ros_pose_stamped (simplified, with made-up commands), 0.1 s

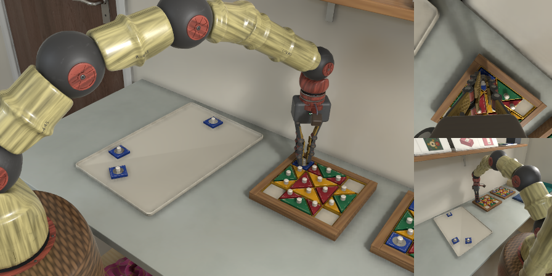R 810 -62 49, 1 0 -100, 81 -59 1, 11. Base. Camera -62 -757 832, 51 66 -56, 80 -61 1
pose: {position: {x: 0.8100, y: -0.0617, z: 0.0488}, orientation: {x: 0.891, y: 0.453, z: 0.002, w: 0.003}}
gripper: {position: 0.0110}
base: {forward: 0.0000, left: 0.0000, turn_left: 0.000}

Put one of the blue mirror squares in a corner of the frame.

pose: {position: {x: 0.8103, y: -0.0618, z: 0.0478}, orientation: {x: 0.891, y: 0.453, z: 0.003, w: 0.003}}
gripper: {position: 0.0242}
base: {forward: 0.0003, left: -0.0001, turn_left: 0.000}
